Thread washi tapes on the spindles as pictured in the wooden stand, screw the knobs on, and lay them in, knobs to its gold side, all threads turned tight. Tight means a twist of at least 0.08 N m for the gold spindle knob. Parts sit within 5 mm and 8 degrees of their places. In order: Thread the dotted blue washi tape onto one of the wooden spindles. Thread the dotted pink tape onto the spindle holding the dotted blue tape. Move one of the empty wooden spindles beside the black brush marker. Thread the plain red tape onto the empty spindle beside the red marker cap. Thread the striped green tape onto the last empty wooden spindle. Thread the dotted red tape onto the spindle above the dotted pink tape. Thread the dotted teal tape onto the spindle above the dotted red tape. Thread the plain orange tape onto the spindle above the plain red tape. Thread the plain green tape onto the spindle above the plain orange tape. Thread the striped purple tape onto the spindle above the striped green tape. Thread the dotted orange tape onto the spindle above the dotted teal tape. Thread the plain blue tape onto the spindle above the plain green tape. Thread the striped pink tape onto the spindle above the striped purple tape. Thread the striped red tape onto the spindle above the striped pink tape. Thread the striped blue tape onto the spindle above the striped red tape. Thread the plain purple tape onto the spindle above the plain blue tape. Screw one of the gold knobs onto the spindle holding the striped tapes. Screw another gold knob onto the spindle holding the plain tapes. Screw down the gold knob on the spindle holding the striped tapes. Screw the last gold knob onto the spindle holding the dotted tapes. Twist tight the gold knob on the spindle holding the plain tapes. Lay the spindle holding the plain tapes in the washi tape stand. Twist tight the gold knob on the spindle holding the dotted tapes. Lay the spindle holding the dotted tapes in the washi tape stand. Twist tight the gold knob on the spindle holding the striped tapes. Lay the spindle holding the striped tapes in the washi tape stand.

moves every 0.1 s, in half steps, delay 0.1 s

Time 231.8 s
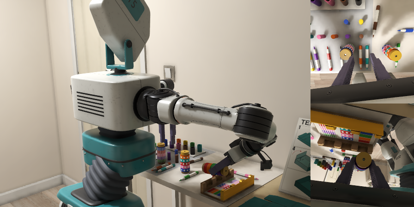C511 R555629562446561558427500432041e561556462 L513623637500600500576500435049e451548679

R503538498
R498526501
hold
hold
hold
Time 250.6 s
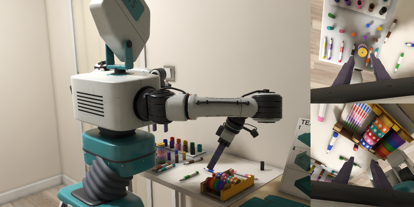C511 R553631583460591513470500405049e582553501 L505612649500600500590500457048e438541682

R474500522495470480500e510484568
R475500524496470481500
R475500524498470480500
R475500524500470479500
R475500524501470481500
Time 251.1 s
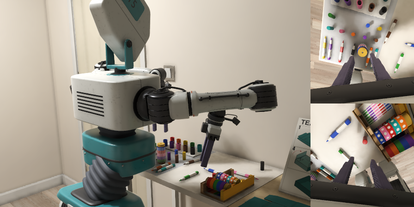C511 R545631589477597501499500400049e584549519 L505612649500600500590500457048e438541682

R476500526501470481500
R477498527502470480500
R476498526502470480500
R474500527505470481509
R475500528506472483500
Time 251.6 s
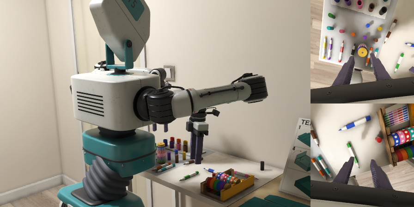C511 R539631596494600498526500403049e582546533 L505612649500600500590500457048e438541682

R476498530508472482500e480480553
R476498530508470482500
R473498529509470483500
R474498531511470482500
R474498531512470484500
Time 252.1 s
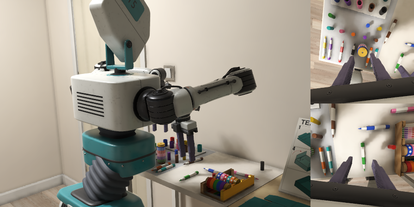C511 R531631605513599508554500416058e575541551 L505612649500600500590500457048e438541682

R474496531513470486500
R472496532513470486500
R472496532514470485500
R471496533515470486500
R471496533516470488500
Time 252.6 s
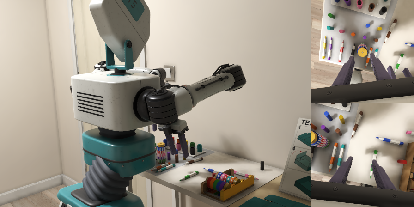C511 R524630613522595524575500433058e570539558 L505612649500600500590500457048e438541682

R471498533516470488500
R471498533516470488500
R469496534517470490500
R469496534518470492500
R468498532519470493500
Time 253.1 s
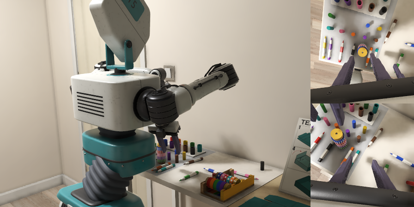C511 R516629623521587545591500458058e565539565 L505612649500600500590500457048e438541682

R467498535519470493500
R467498535519470493500
R469498534519470496500
R472500532518472499500
R478502526515478498500
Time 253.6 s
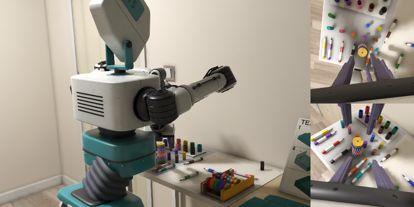C511 R507628632510576565599500486058e563542568 L505612649500600500590500457048e438541682

R487504517511484498500
R494502510
hold
hold
hold
R500514512503500501500 L502514499
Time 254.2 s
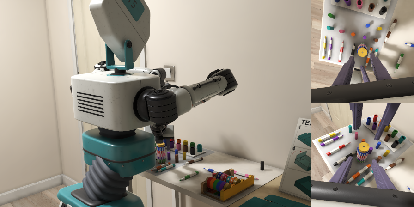C511 R504629636504571570600500495058e564544567 L505612649500600500590500457048e437541682

R500528523 L502528499
R501538534e487528517 L500540500
R502544543e483526522 L500548500
R504546546 L500554500
R503544545 L500552500
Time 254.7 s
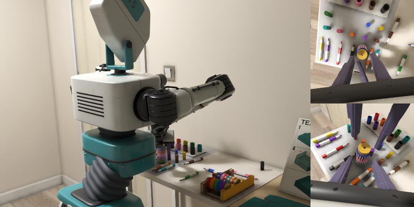C511 R505638644504570571600500495058e561552572 L505622649500600500590500457048e439546682

R501532530 L500536500
R501514513 L500518500
R500504504
hold
hold
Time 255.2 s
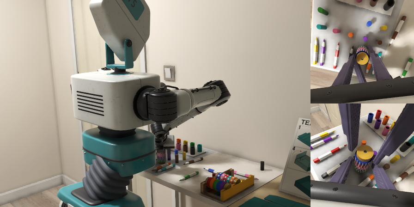C511 R505644650503570571600500495058e559556574 L505629648500600500590500457048e439549682

R500500500500500500478 L500500500500500500477
hold
hold
hold
hold
hold
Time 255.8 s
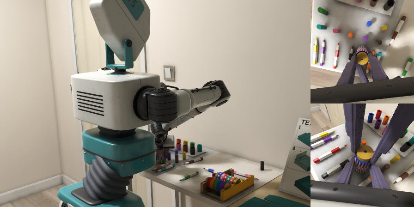C511 R505644650503570571600500495041e559556574 L505629648500600500590500457035e439549682

hold
R501504502500500500494 L502504499
R501508502 L502508499500506500500
R501510502 L500510500500530500500
L500510500498558501500
L500510500498572501500
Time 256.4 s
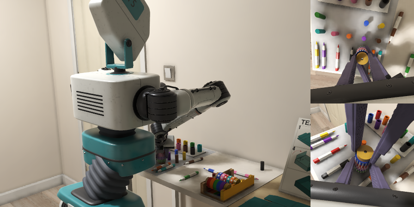C511 R505644650504570571600500495041e559556574 L505629648500600500579500438035e440549682

R498510501498500501500 L499510498498576501500
L499510498498576501500e500498500
R498508501 L499508498498570501500
R499504498 L499504498498544501500
R499500498 L497500499498516501513
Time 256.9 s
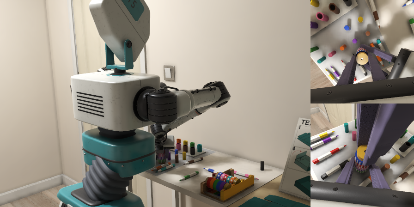C511 R505644650504570571600500494041e559556573 L505629649500600501530501405035e440549682

L497500499
R499498498
hold
L500500500
hold
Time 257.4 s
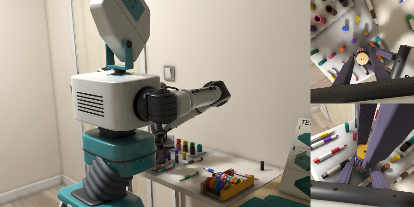C511 R505644650503570571600500495041e559556573 L505629648499600500529500404048e440549682

L500498500
L500486500
L500472500
L500450500
L500434500
L500438500
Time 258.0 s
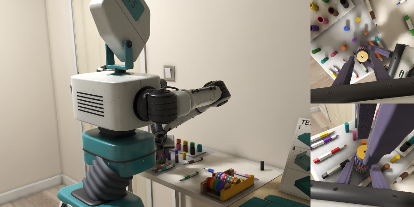C511 R505644650503570571600500495041e559556573 L505620648500600500529500404048e438544682

L500452500
L500474500
hold
hold
hold
L487500514
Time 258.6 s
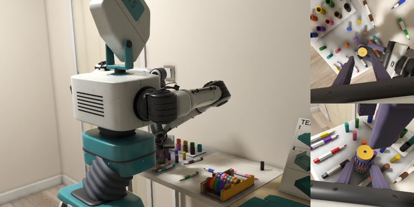C511 R505644650503570571600500495041e559556573 L505612648499600500529500404048e438542682

R500498500 L472498532499502498500
R500486500497502499500 L454496552e428502507
R502470499495506499500 L439494566500500500532e414502504
R509462495489516502500 L434494573e409508499
R518462487483526503500 L437496571
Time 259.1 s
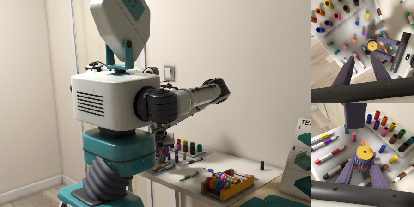C511 R505640650506573568600500491041e558550574 L494611661500600499528499404048e419543683

R525466479480530502500 L452506553
R530474471481530504500 L469514534
R534482467481530507500 L487510517
R537486465481530507500
R537490465482530508500 L500500500
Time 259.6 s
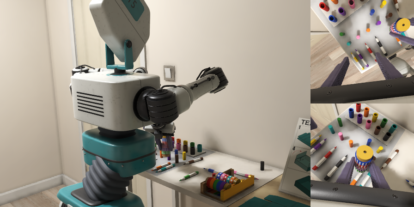C511 R513632642520584550593500463041e558541573 L484612672500600499528499404080e409546681

R537494465483530510500
R537496465483530510500
R536498463483530510500
R536500463484530512500
R536500463485530514500
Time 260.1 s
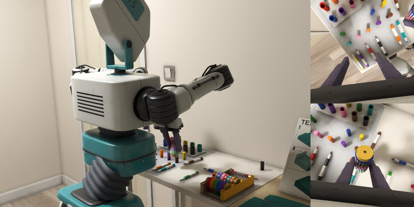C511 R524631632522593529578500438041e563540568 L484612672500600500528500404080e410546682

R534500464485530514500
R533500465486530512500
R533500465487530514500
R533500465488530516500
R533500465489530518500
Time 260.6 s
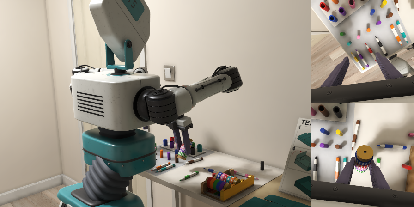C511 R533631622514598510557500418041e570542559 L484612672500600500528500404080e410546682

R531498466489530518500
R531498466491530517500
R531500466492530518500
R531500466494530517500e523506452
R532498468494530517500e520504454
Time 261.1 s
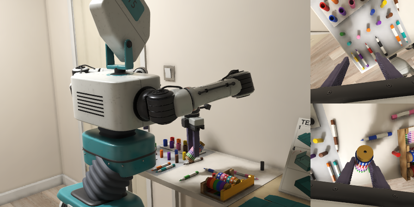C511 R542631612498600500530500405041e577545546 L484612672500600500528500404080e410546682

R531496470495530519500
R530496469498530520500
R529498470498528520500
R530498471498528520500
R531496473499530519500
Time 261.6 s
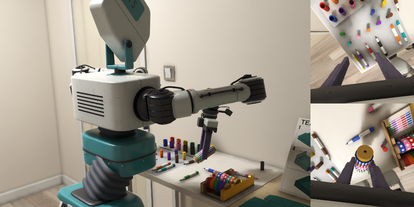C511 R551630604479598499502500400041e582549531 L484612672500600500528500404080e410546682

R530496471502530520500
R532496472504530519500
R533496474504530519500
R532496475505530520500
R532496475507530519500
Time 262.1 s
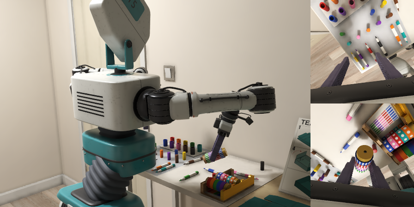C511 R559629597463593509476500403041e584552517 L484612672500600500528500404080e410546682

R533496474507530519500
R533496474508530518500
R534498475510530517500
R534498475509530516500
R535498477512530516500
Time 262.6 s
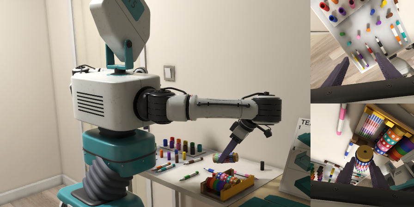C511 R569628589452582531446500416041e581557496 L484612672500600500528500404080e410546682

R534500478514528515500
R532510479512528514500
R528520484511526512500
R517532490507514508500e493504483
R505540497501504502500
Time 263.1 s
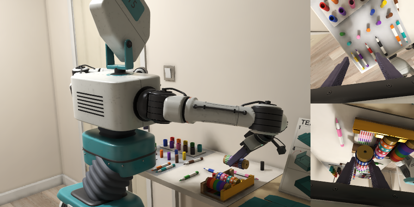C511 R577631583453571552426500433041e577560485 L484612672500600500528500404080e410546681

R501526502
L500500500
hold
hold
R498512501
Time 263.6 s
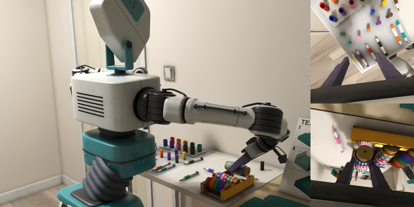C511 R578636583453571552426500433041e577561486 L484612672500600500528500404080e410546682

R497524502503500501500
R498522501
R500516500
R500514500
R500514500
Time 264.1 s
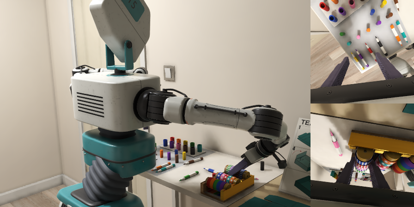C511 R577641584453570553426500433041e578563487 L484612672500600500528500404080e410546681

R500512500
R500512500500500500510
R500508500500500500508
hold
hold
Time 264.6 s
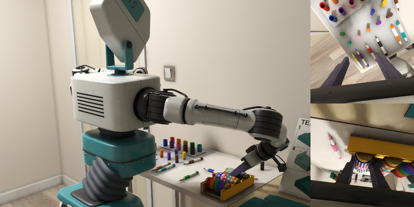C511 R577644584453570553426501433041e578564488 L484612672500600500528500404080e410546681

hold
hold
R499496498
R500478500
R502456499
R504430495
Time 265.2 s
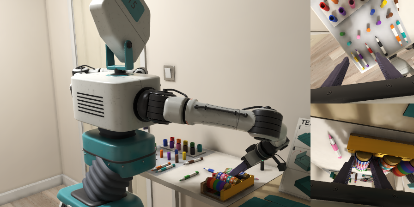C511 R577642584453570553426500433049e578563487 L484612672500600500528500404080e410546681

R507410492498500501531
R511402487
R515408482500500500500
R514428485
R510454490
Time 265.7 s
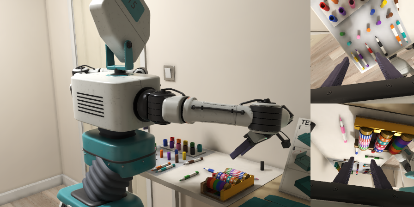C511 R580618581453571553425500433049e575557481 L484612672500600500528500404080e410546682

R504478495
hold
R500500500
hold
hold
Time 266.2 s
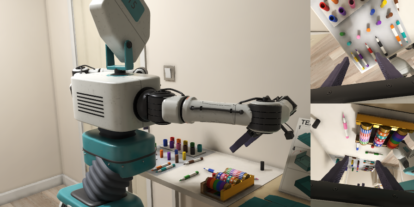C511 R581612579453571553426500433080e575556479 L484612672500600500528500404080e410546682

hold
hold
hold
hold
hold
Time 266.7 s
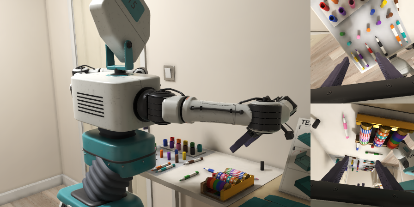C511 R581612579453570553426500433080e575556479 L484612672500600500528500404080e410546682

done
